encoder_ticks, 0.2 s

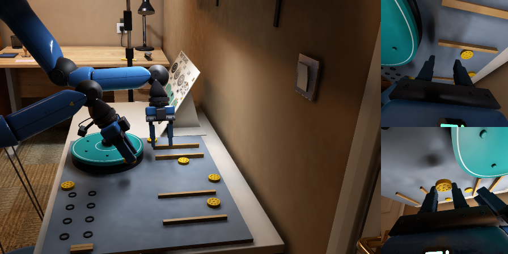R joints -24 -4 112 -14 -82 27, 487 -90 878, 50 -4 -87, 8 100 0, 36. L joints -13 27 70 20 -90 -76, 592 16 862, 3 -37 -93, 100 -1 4, 47. Torso joints 708. Base. Camera 474 -1076 1388, 18 90 -39, 98 -18 4
1772,2003,3324,1890,1119,2359,36,1898,2357,2846,2280,1021,1178,47,708,0,0,2048

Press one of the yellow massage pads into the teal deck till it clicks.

1673,1974,3356,1860,1100,2421,26,1912,2414,2718,2322,1123,1224,47,708,0,0,2048
